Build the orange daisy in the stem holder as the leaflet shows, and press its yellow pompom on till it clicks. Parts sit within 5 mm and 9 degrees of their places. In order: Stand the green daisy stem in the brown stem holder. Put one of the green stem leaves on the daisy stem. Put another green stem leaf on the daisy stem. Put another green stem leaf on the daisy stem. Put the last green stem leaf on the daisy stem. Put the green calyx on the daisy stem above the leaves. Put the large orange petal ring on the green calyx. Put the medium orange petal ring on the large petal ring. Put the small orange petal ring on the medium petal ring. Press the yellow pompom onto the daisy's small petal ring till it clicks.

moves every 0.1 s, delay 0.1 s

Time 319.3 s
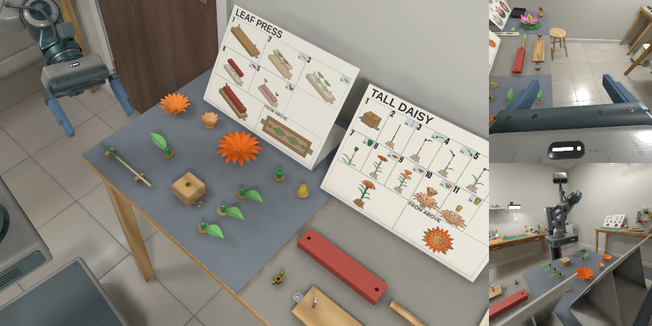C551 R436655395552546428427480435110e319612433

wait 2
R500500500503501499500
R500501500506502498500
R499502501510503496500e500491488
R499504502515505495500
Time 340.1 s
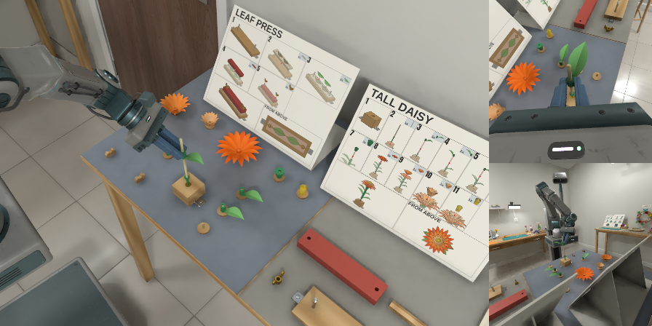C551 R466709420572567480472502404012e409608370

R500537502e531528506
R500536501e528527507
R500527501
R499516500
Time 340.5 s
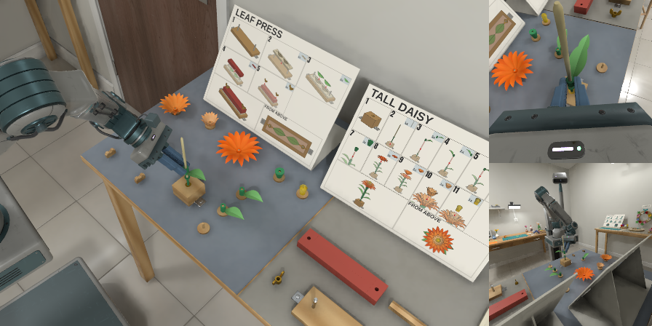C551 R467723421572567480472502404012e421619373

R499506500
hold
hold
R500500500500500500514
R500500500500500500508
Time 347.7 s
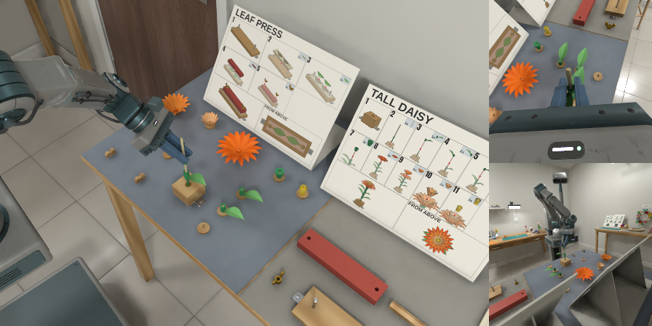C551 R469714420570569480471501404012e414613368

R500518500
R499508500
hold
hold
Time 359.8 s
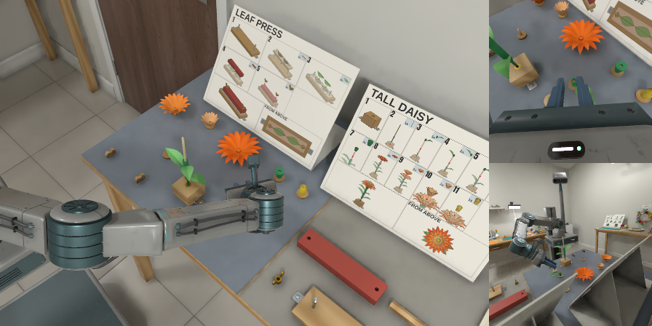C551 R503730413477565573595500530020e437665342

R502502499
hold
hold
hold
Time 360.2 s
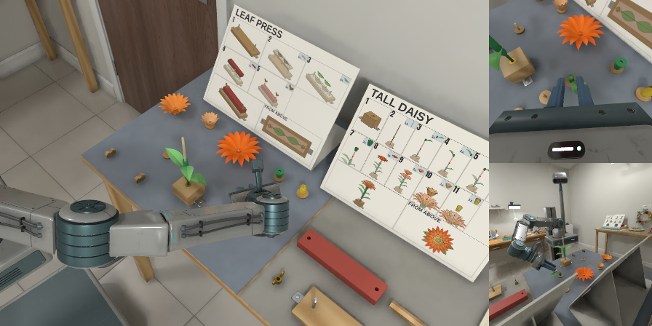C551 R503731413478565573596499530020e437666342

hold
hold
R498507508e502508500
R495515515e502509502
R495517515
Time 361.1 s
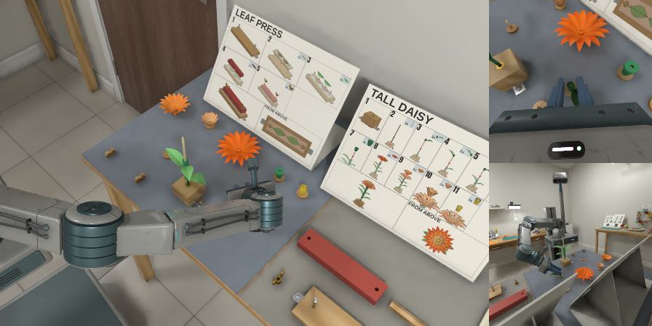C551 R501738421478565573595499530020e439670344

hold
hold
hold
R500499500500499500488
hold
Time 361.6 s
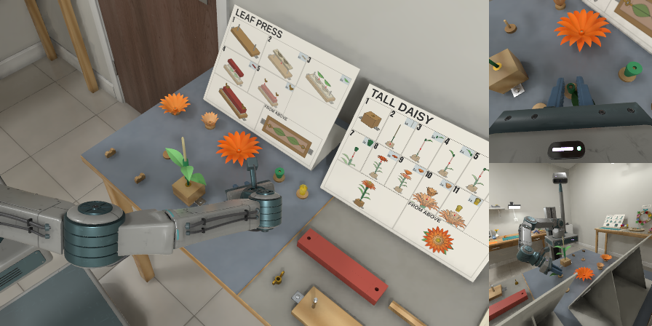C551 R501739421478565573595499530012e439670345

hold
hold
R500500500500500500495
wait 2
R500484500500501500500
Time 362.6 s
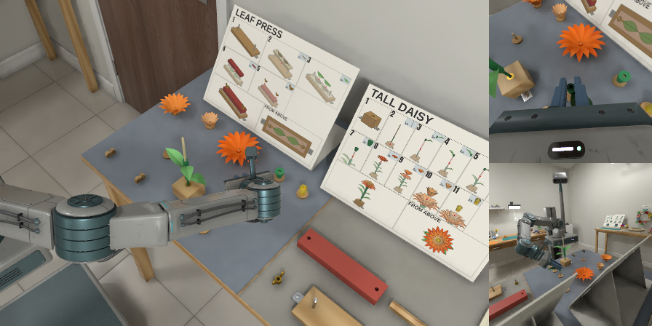C551 R500726422483565574597499523012e434657340

R487466504501518500500
R487469504501519500500
R487471503500519500500
R487472503500519500500
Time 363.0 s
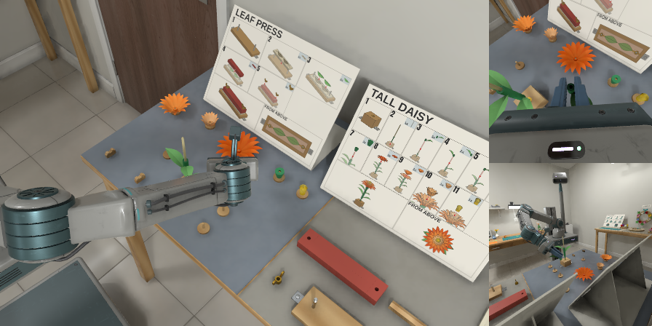C551 R494711424503565576600499496012e423639333

R487474503500518500500
R488475502500518501500
R488476502500518501500
R489479502500518500500
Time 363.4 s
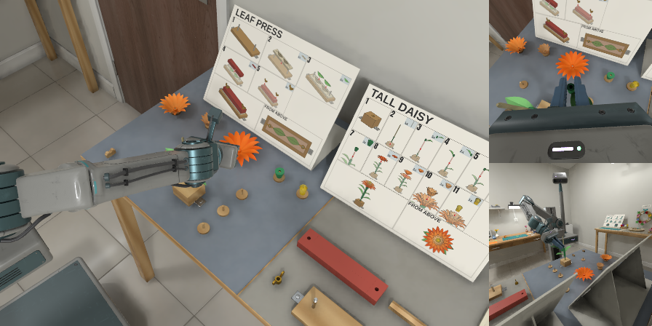C551 R489700425524565572595500469012e411622334

R490482501500519500500
R490483501500519500500
R491484501499519500500
R491487500499519500500
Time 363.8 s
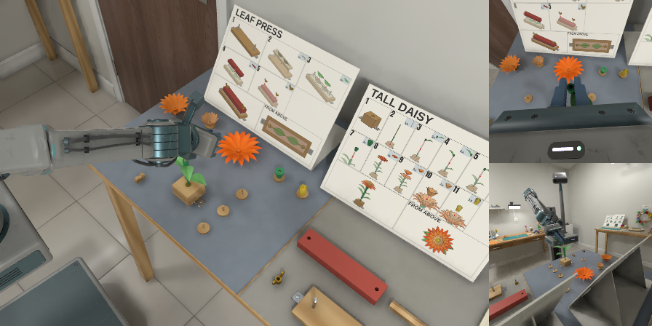C551 R484691426545565561581500441012e399608342

R492488500500518500500
R492489499500518500500
R492491500500519500500
R492492501499519500500
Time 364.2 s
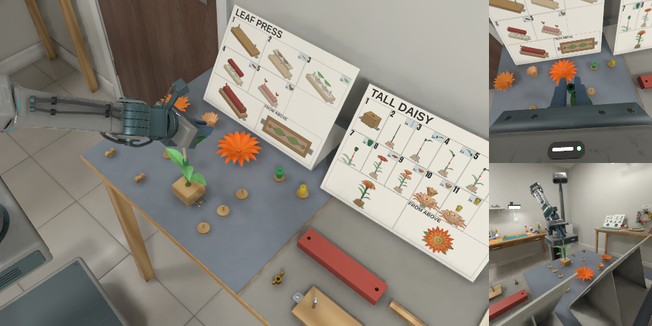C551 R480687425558565549564500423012e388598355

R493493499499519500500
R493493498500518500500
R493494498500518500500
R493494498499518500500
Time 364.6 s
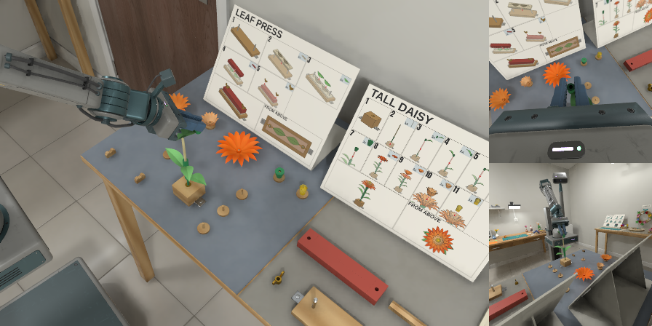C551 R477684425570564532541501409012e377591373

R492494499499519500500
R491496498500519500500e491498512
R492498497500519500500
R493498497500519501500
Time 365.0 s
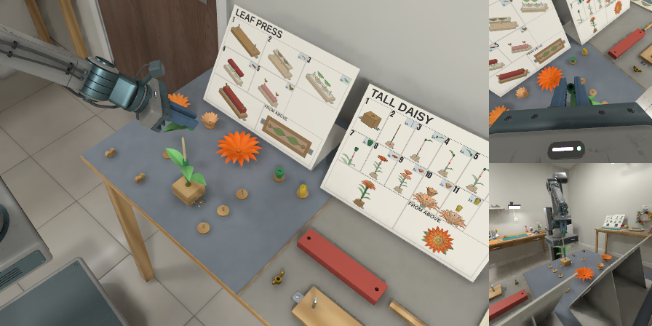C551 R474682424576564509511501401012e372590381

R492498500499519501500
R491498499499519500500
R492498498500519500500
R492498498500519500500
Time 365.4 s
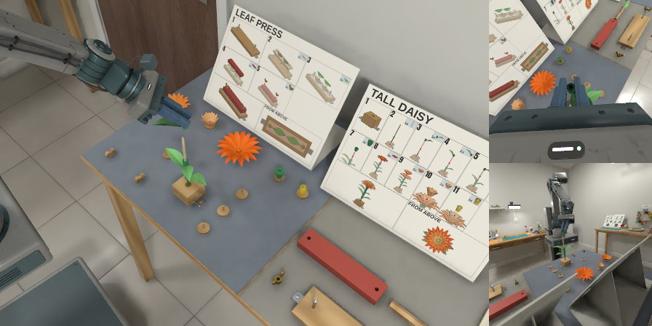C551 R470681424575565487482501402012e374590384

R492499499500518500500
R492500499500518499500
R492499498500519499500
R492499499500519500500
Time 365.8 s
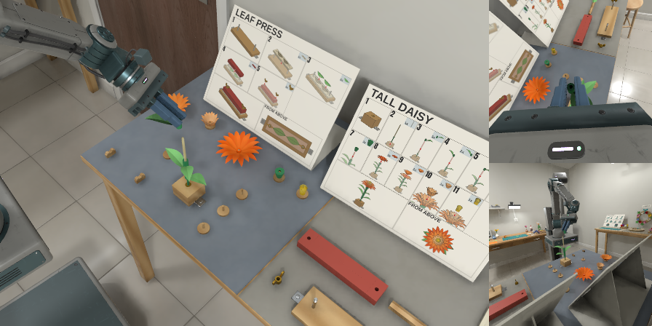C551 R467681423570565470460502409012e380592387

R492500499499518500500
R494501499499513500500
R498500499500506500500
hold
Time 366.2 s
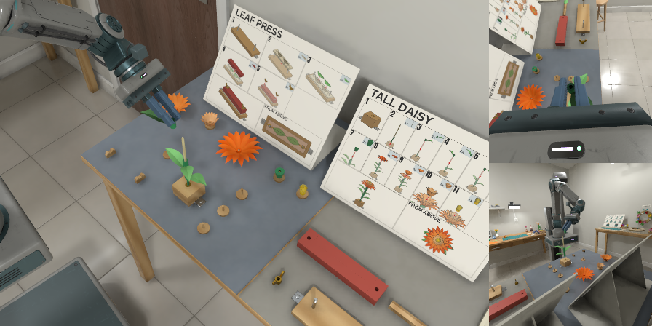C551 R464681423562565455440501420012e384594391

hold
R500500500500500500500
hold
R501500500
R508503495500497500500
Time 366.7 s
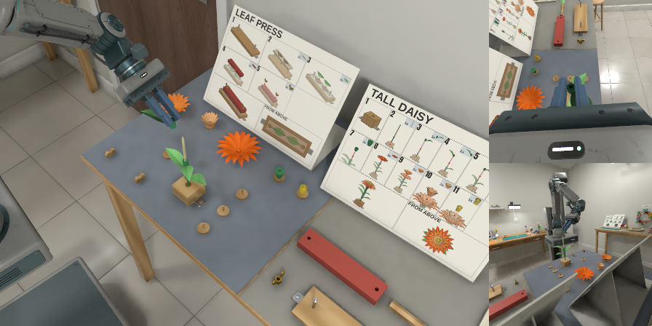C551 R464680423561565455440501420012e384594391

R516506489500494500500
R515508489500495500500
R508510494501497500500
R502510499
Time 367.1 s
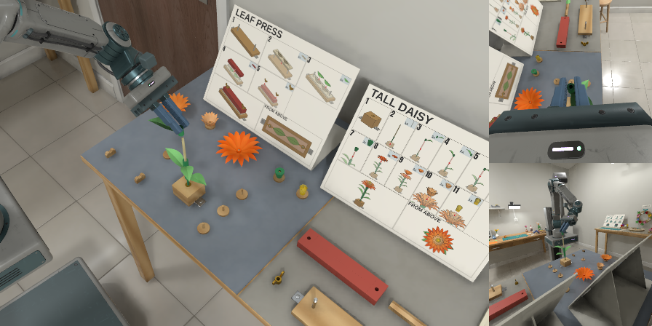C551 R469684419564565459445502416012e385595389

R500511500
R499521501e515507502
R499532501
R499537500
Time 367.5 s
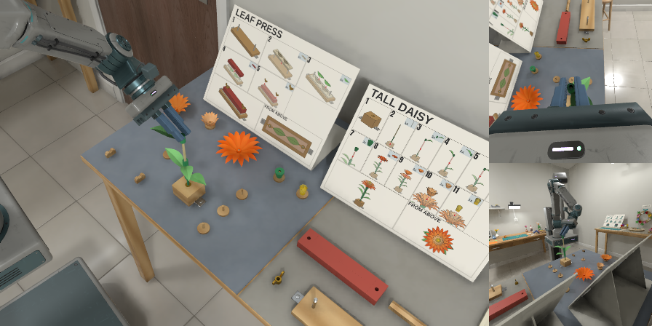C551 R469693419564565459445502416012e391598390

R499537501
R499529501
R499518500
R499508500
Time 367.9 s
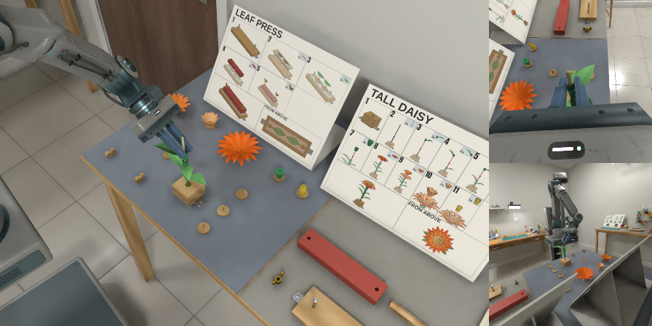C551 R469706420564565459445502416012e399602394

hold
hold
hold
R500500500500500500514
R500500500500500500508
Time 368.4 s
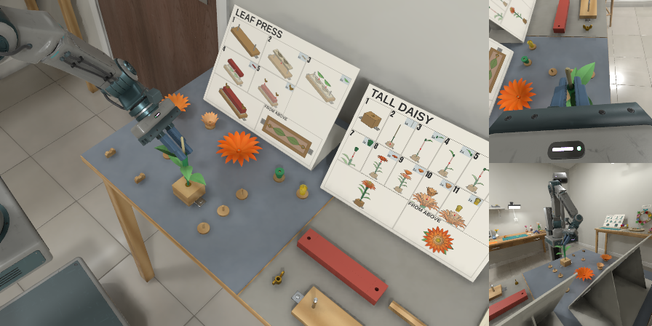C551 R469706420564565460445502416027e399603394

hold
hold
hold
hold
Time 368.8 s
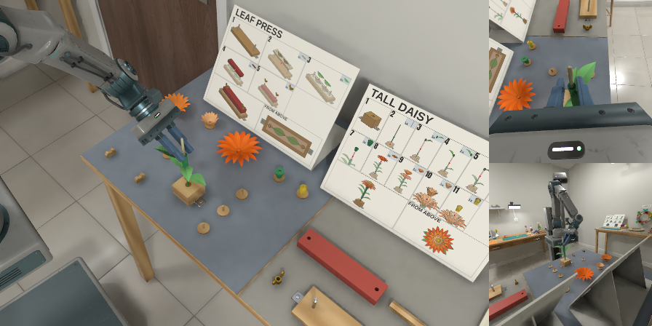C551 R469706420564565460445502416020e399603394

R488486505
R478473507500498500500
R479475493499491499500
R488487475499485499500
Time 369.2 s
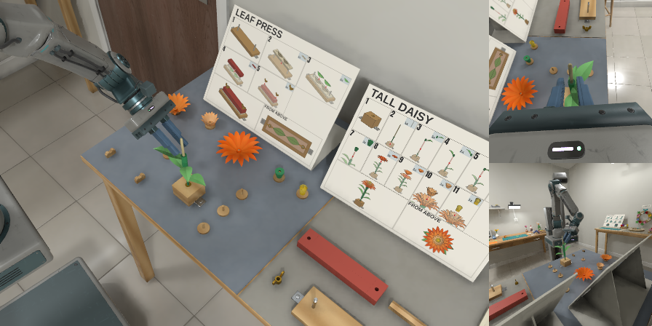C551 R463699421566565462448502415020e389597392

R501495471499482500500
R510497479500481500500
R516499485500481500500
R519499487500480500500
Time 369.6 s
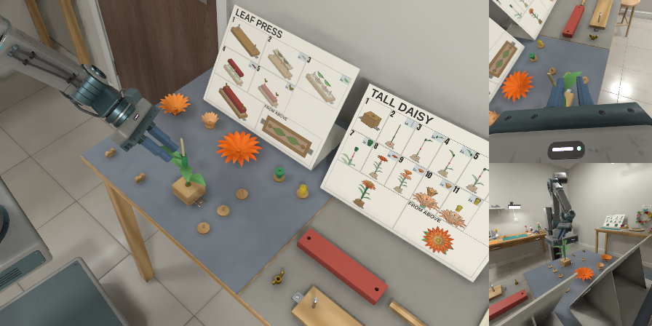C551 R465696410575563482476501403020e379592384

R520499489500480499500
R521499491500481499500
R522501493500481499500
R523502495501480500500
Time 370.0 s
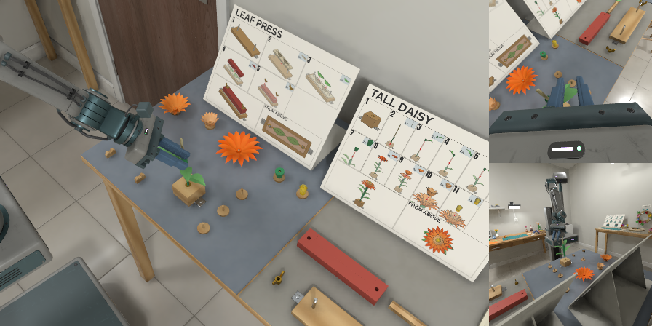C551 R473696406578563501501500400020e380592378

R524505498501480500500e522509469
R526509501500480499500e530515459
R528511504500480499500e536522450
R530513507501480499500e539530445
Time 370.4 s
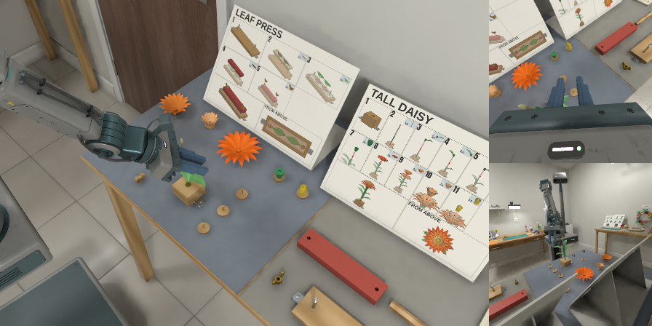C551 R485700406573563526533500406020e391598362

R531515510501480499500e540537446
R533518512501480498500e541544452
R534521515501480498500
R535525517501480499500
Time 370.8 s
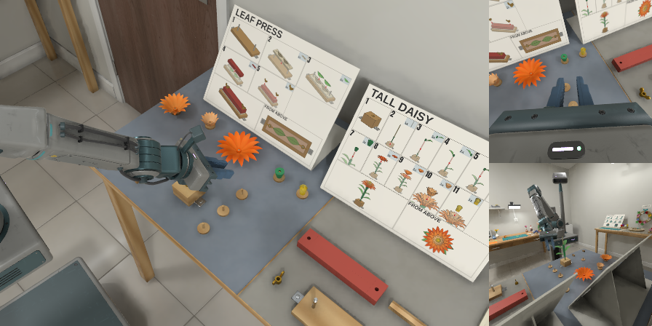C551 R497706409565562544556500417020e408615342

R536528520501480499500
R535528521501482499500
R524520515501488499500
R511509508501494499500
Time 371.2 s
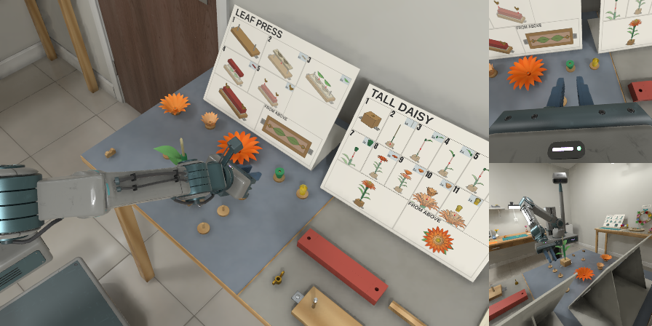C551 R512718416552561560576500435020e423639333

R502501503
hold
hold
hold
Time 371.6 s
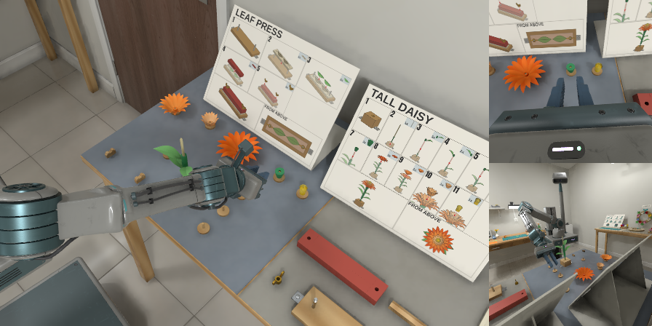C551 R513719417550560562578499437020e424641333

R506509508500500500516
R513518516
R515523520
R514522519
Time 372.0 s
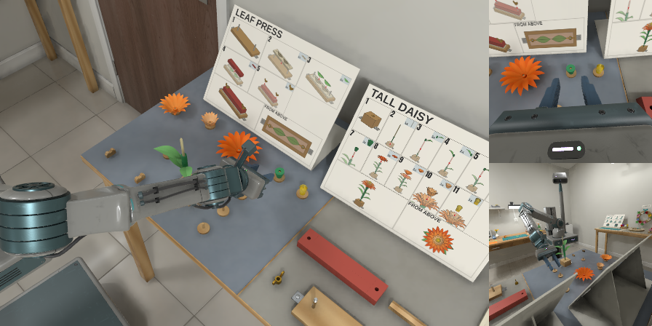C551 R517724422550560562578500437036e429646338

R514521518
R515521518
R513520517
R512518516
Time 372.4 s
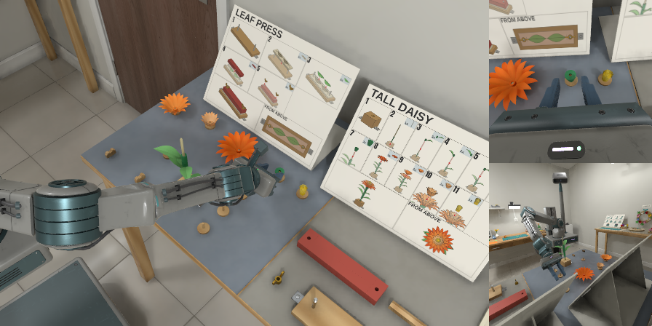C551 R523733430550560562578500437036e436655346

R510515513
R508511510
R504506506
hold
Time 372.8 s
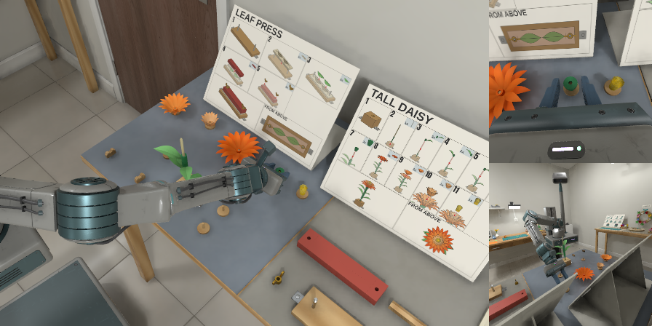C551 R527739435550560562578500437036e439660350

hold
hold
R500500500499500500481
hold
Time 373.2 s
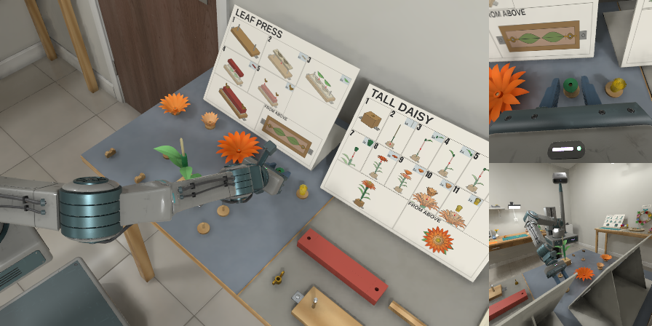C551 R528739435550561561578499437024e439660351

hold
hold
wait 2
R500483499500500500490
R499465499
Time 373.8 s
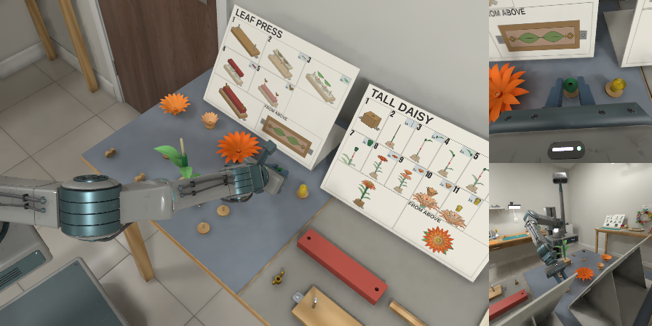C551 R528737435550561562578499437024e438658351

R492456497
R484458496
R476458494
R470458493e475462485
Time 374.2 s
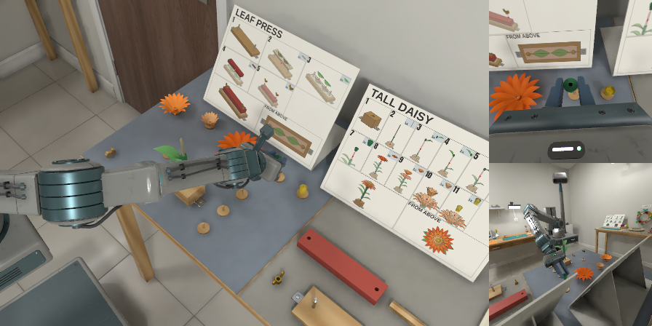C551 R523720434551561561578499437024e431641349

R466458492e471462484
R464459491e468461485
R462461491e465462486
R460463490e463465487
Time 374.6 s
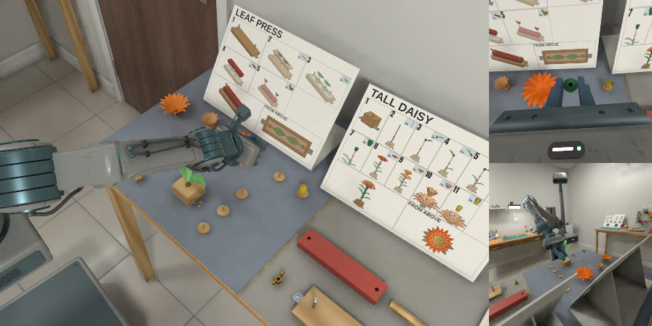C551 R508703430551561561578499437024e417624343

R458465490e460467486
R456467489e458470486
R455470489e456473486
R453471489e453477485
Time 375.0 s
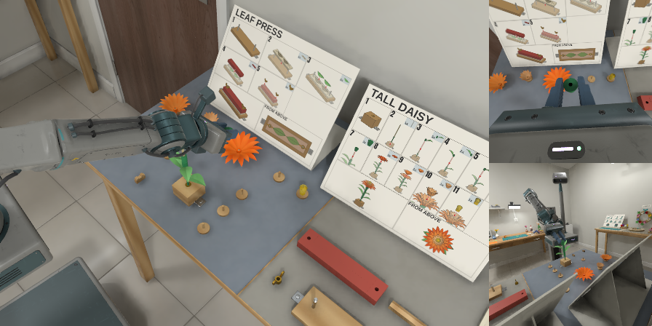C551 R487687425551561561578499437024e399610338

R452472489e451480485
R455475489e452484486
R470484493e468491490
R486493497e486497494
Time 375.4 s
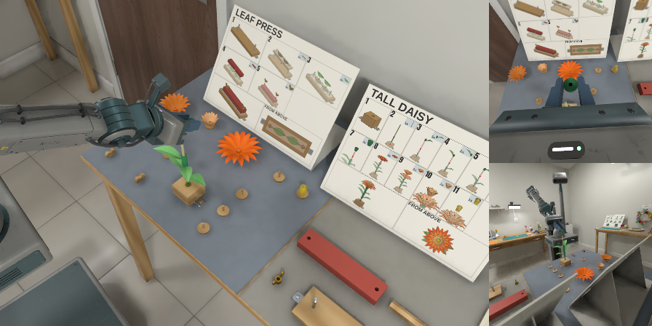C551 R470678421551561561578498437024e380603333

R497498500e496500497
Re499500499
hold
hold
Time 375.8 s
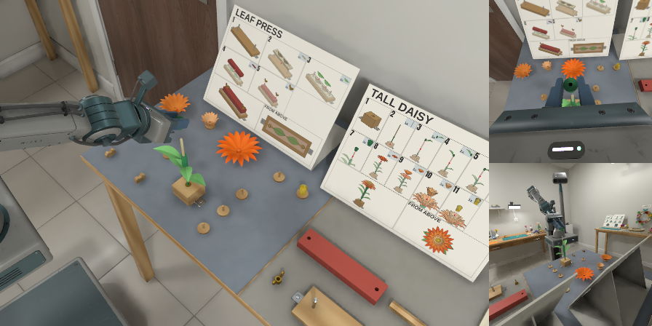C551 R468677421550561561578499437024e379603333

R500511499
R499521499500500499500
R499521499
R499516499
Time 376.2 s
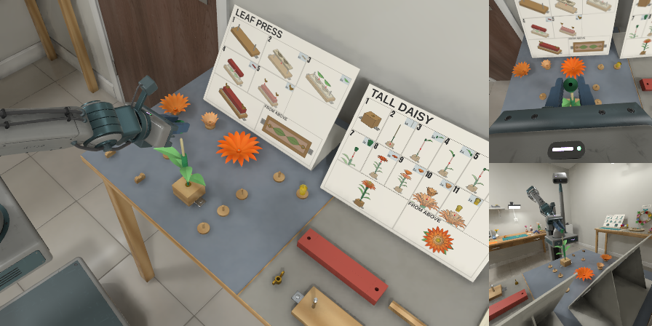C551 R468683421550561561578498438024e382605332

R499515500
R500518501
R500527501
R500533502
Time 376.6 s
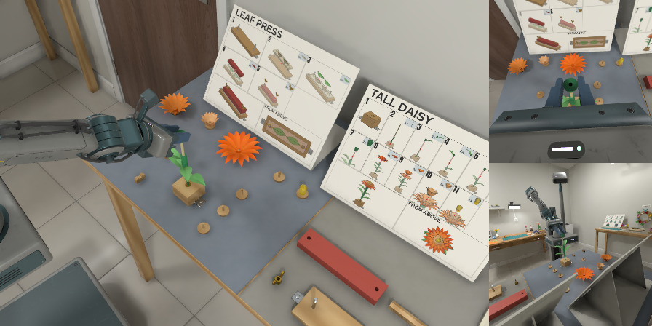C551 R468692421550561561578498437024e388607332

R500529502
R499518501
R499508500500500500500
hold
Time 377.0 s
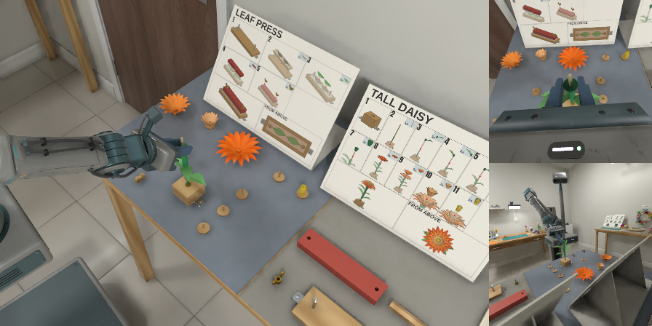C551 R468701421551561561578498437024e394611332

hold
hold
R500501500500500500515
R500501500500500500512
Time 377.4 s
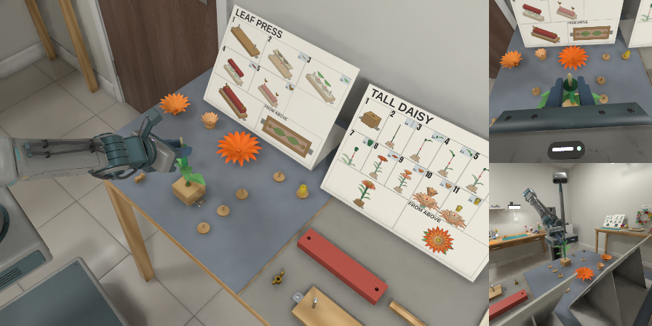C551 R468701421551560562578498437026e395611331

hold
hold
hold
hold
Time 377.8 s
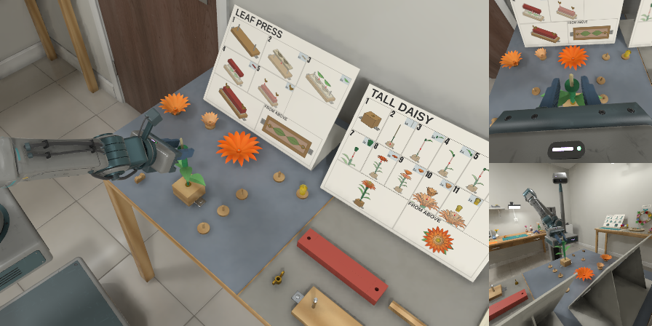C551 R468701421551560562578498437036e395611331

R493487489500499500500
R490476479500497500500
R504480477499491501500
R525493484498485502500
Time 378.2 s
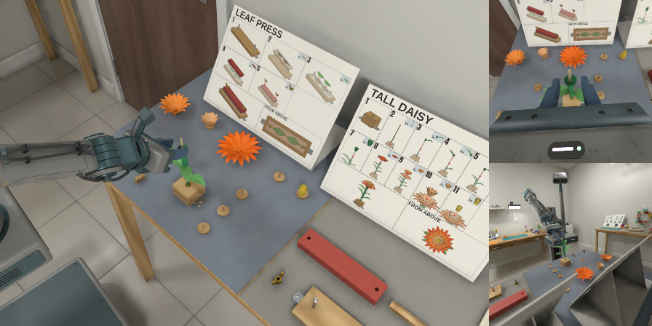C551 R466694414547561564582498442036e387612323

R536506492497483502500
R535513498497482502500
R533520505497482502500e546545496
R532526509497482501500e547546504
